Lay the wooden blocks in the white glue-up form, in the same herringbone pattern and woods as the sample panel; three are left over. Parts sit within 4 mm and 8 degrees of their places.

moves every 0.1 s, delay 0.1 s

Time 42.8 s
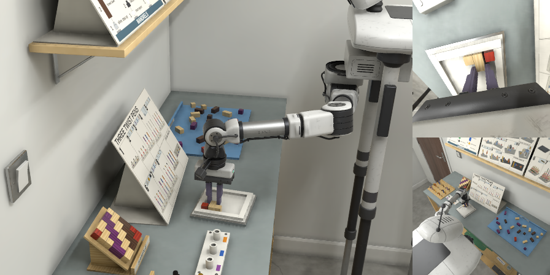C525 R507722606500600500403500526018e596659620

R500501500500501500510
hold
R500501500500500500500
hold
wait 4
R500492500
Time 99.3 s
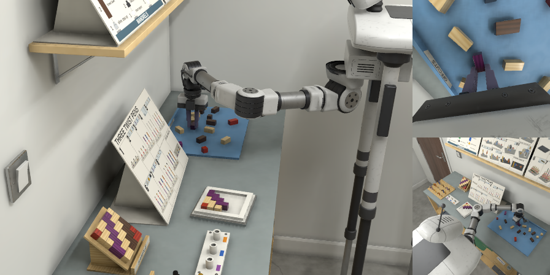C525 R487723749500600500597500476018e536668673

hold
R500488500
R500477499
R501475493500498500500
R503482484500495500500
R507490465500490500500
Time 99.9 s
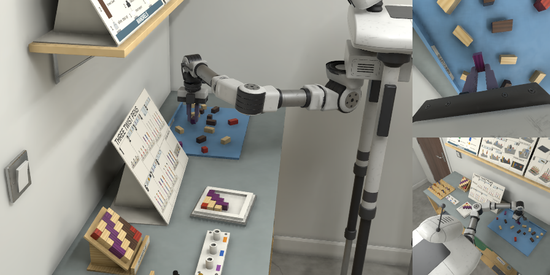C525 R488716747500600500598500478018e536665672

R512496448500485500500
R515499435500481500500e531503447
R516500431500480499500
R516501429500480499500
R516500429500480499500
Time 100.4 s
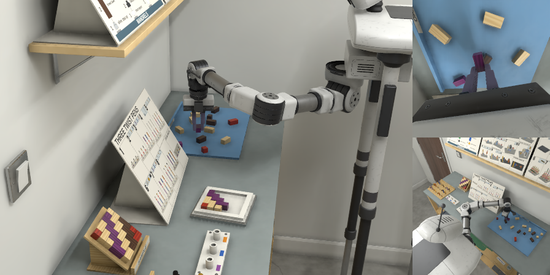C525 R494714718500600500600500507018e549664651

R516500430500480500500
R516500430499479500500
R516500430499479499500
R515500430500480499500e545504472
R515500430500480500500e544506476
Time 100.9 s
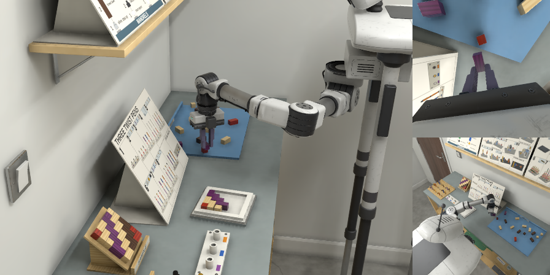C525 R502714682500600500591500542018e572664630

R516500429499480500500
R516500429499480500500
R515500430500480500500
R515500430500480500500
R515500430499480500500
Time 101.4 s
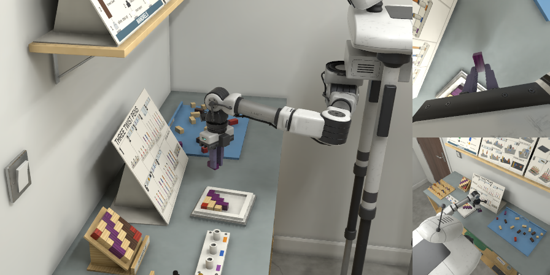C525 R510714646500600501570500571018e594666620

R516500429499479500500
R516501430499480500500
R515503432500481500500
R513504436499482500500
R511504447499484500500
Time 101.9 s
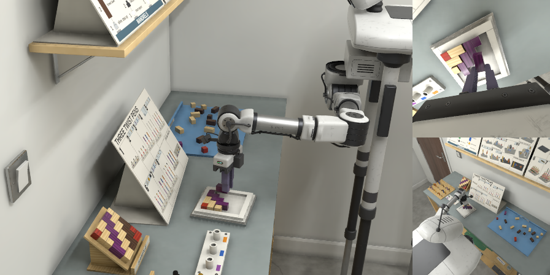C525 R518715611500600501541499591018e607666617

R509503460499488500500
R505502476499493500500
R502501488
R500500496500499500500
hold
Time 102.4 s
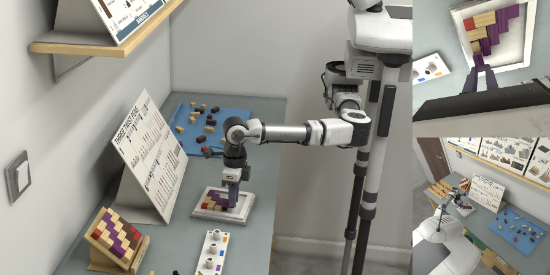C525 R521716595500600500527500596018e608666617

hold
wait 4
R500502501
R500505501
R500508500
R500509500
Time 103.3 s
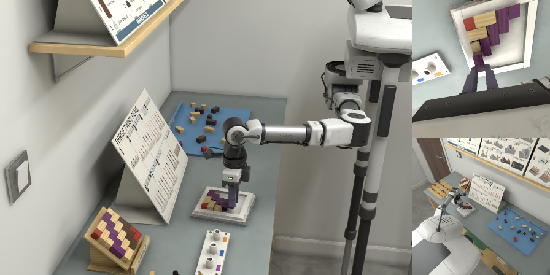C525 R521717596500600500527500596018e608666617

R499509500
R497508501
R496507501
R496506501
R498505500
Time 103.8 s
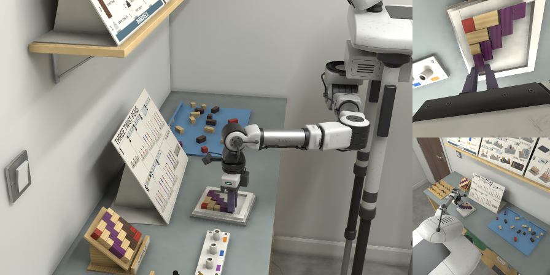C525 R520721596500600500526500596018e608669617

hold
hold
hold
R499500501500500500510
hold
hold
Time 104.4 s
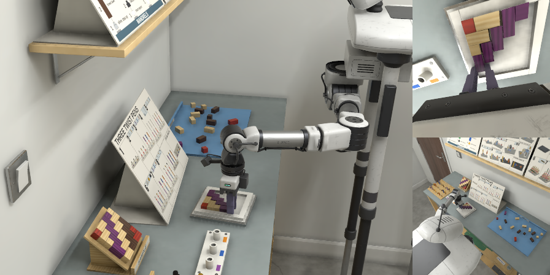C525 R520722596500600500526500596018e607669617

hold
hold
hold
R500493499
R500486500
R500483506500499500503
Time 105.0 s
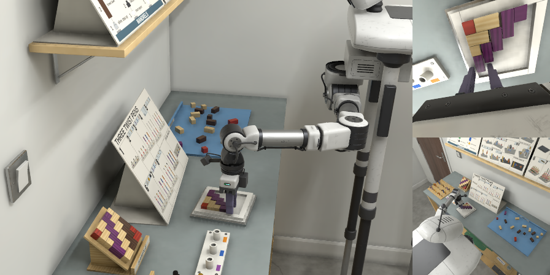C525 R519722596500600500526500596028e607669617

R501488516500496500500e504496500
R501494536500491500500e507501499
R501498554500486500500
R500499567500483500500
R501501571500482500500
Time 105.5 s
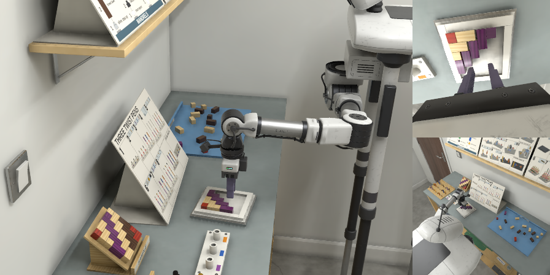C525 R520716609500600500515500599031e609667617

R501501572500481500500
R501501573501481499500
R501500573501481499500
R501500573500481500500e477497504
R501500573500481500500e472496506
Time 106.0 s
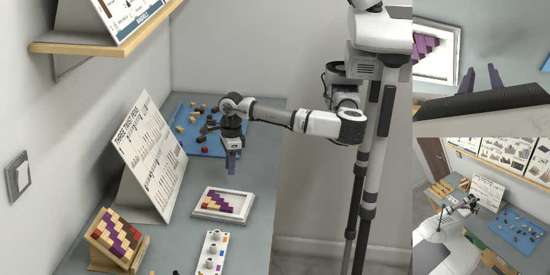C525 R520716645500600500483500598031e605665617

R501500573501481500500e466495509
R500500572501481500500e461495512
R501500572500481500500
R501500572500482500500
R501501572500482500500
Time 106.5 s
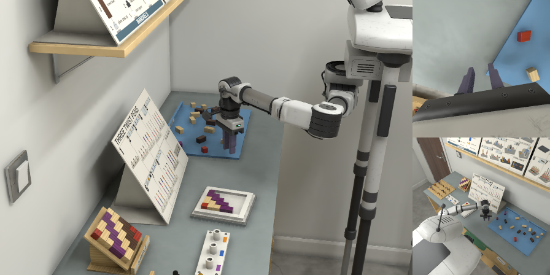C525 R521716682500600500451500587031e588662622

R501502569500482500500
R501502565500482500500
R500502554500485500500
R500501541501489501500
R500501524501494501500
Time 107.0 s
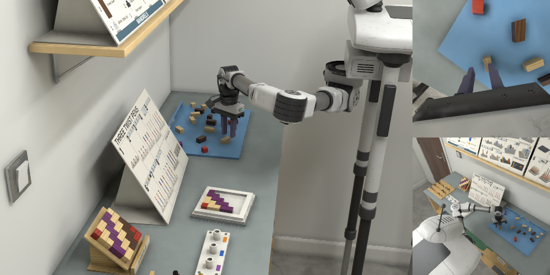C525 R521717718500600499426501568031e564657637

R500500512501497500500
hold
hold
R500500500500500500500
hold
hold
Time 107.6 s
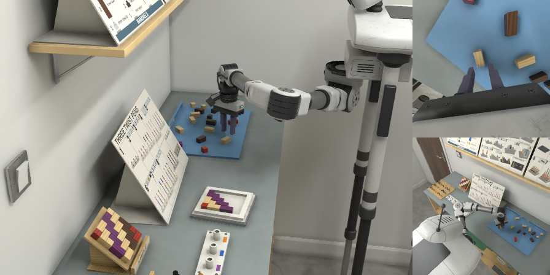C525 R521717723500600500423500564031e559656641

hold
R501505499e500505499
R501509499e500508498
R501513499
R500513500
R500511500
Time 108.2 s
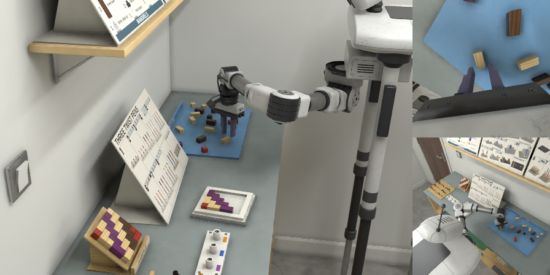C525 R521720723500600500423500564031e559658641

R500507500
hold
hold
R500500500500501500469
hold
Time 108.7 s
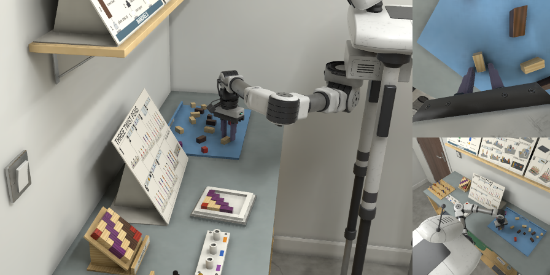C525 R521724723500600500423500564031e559660641

R500500500500500500500
hold
hold
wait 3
R500488500
R500477499
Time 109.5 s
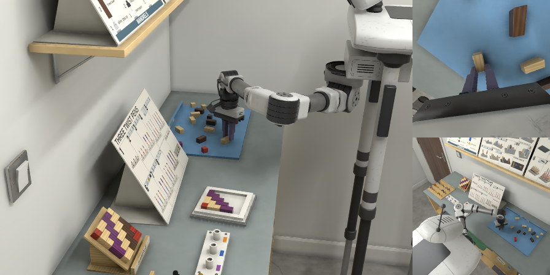C525 R521724723500600500424500565018e559660641

R500474494500499500500
R500481485500498500500
R501490466500497500500
R502496449500495500500
R502499437500493500500e547507467
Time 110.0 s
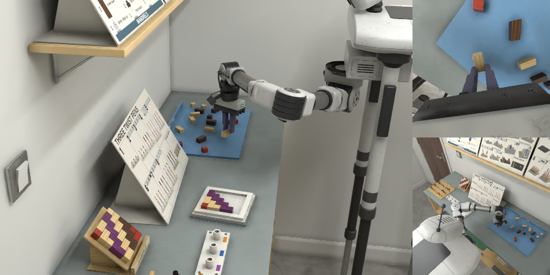C525 R522714716500600500422500563018e565655637

R502500433500493500500e549509470
R502501432500493500500e550508474
R502500431500493499500e547505480
R502500431499493499500e544505484
R502500431499493500500
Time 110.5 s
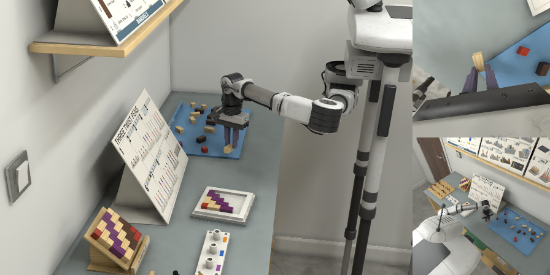C525 R522714683500600501415500553018e590659622

R502500431499493500500
R502500431500493500500
R501500432500493500500
R501500432499493500500
R502501432499493500500
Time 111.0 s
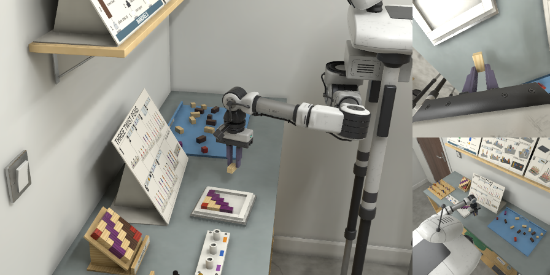C525 R523714647500600501409500542018e608661617

R502502431499493501500
R502503433499493501500
R501503438499494500500
R501503449499495500500e497507499
R501503461499496500500e496507499
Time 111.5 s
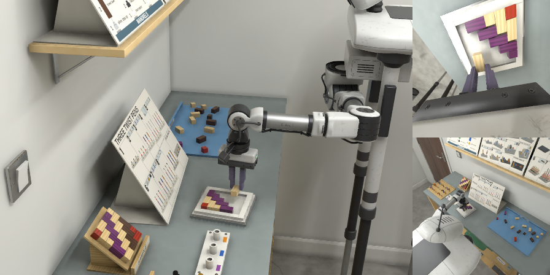C525 R524715613500600501405500531018e614662617

R500502477e499503500
R499501489500499500500
R499501496
hold
hold
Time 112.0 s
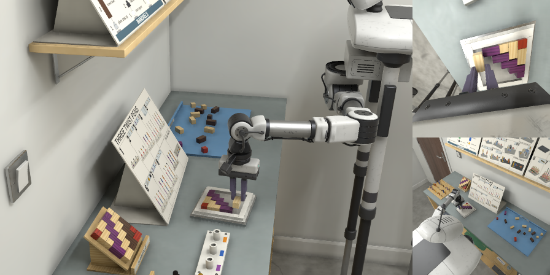C525 R525716601500600500404500527018e613664616

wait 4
R500502500
R500505500
R500508500
R500510500
R500510500
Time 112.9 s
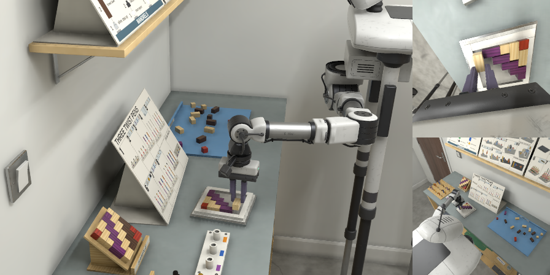C525 R525718601500600500404500527018e613665616

R501509499
R501507498
R501505498
R500504499
hold
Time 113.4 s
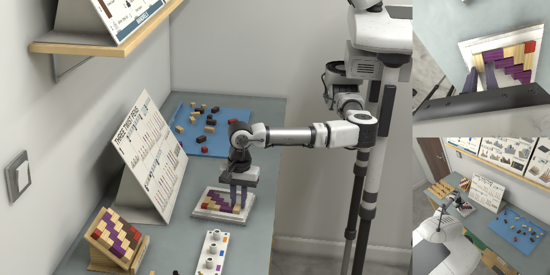C525 R525722601500600500404500527018e614667616

hold
hold
R500500500499500500510
hold
hold
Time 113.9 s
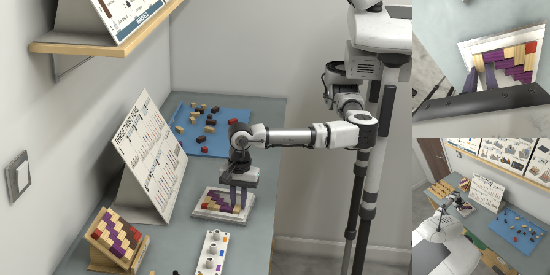C525 R525722601500600500404500527018e614667616

hold
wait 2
R500492500
R500485501
R499484506500502500503
R498488515501505500500
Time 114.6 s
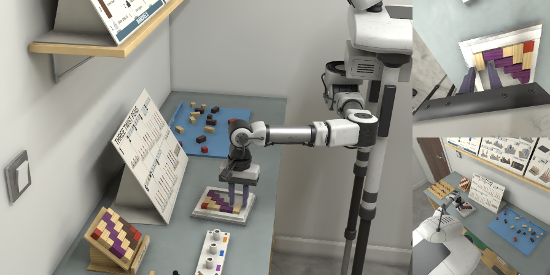C525 R525720601500600500404500527028e614665616

R495494535501513500500
R493498554500519500500
R492500567500524500500
R491500570501525500500
R491500571501526500500
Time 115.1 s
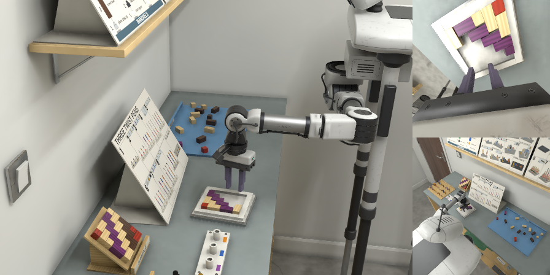C525 R522716621500600499413500550031e612663617

R491500572501526500500
R491500572500526500500e469503505
R490500571500525500500e464503507
R490500571501525500500
R491500571501526499500
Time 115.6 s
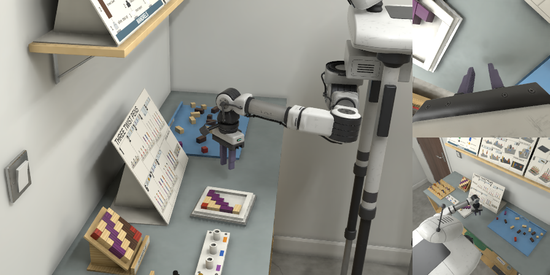C525 R518716657500600499444501583031e599664619

R491500572501526500500
R491500572501526500500
R491500571501525500500
R491500571500525500500
R490500571500526500500
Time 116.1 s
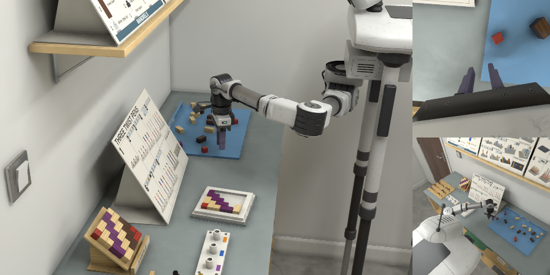C525 R513716694500600500487500599031e575662628

R490501571500526500500
R491502569501524500500e454504543
R492502564501523500500e459506544
R493502553501519500500
R494501540500515501500
